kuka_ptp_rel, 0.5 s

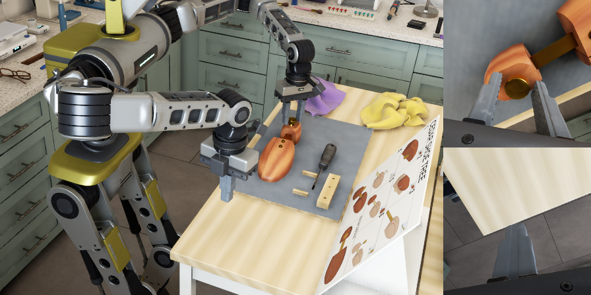R joints 124 48 -123 114 -72 75 -20, 400 -208 160, 0 0 -100, 97 -23 0, 0. L joints 107 62 -119 107 -86 75 -3, 419 302 81, 0 0 -100, -72 -69 0, 35. Torso joints 434. Base. Camera 684 -1082 876, -27 79 -55, 94 35 4

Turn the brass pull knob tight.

L: PTP_REL {A1 0.70, A2 -0.12, A3 -0.95, A4 0.17, A5 0.23, A6 -0.56, A7 60.97}
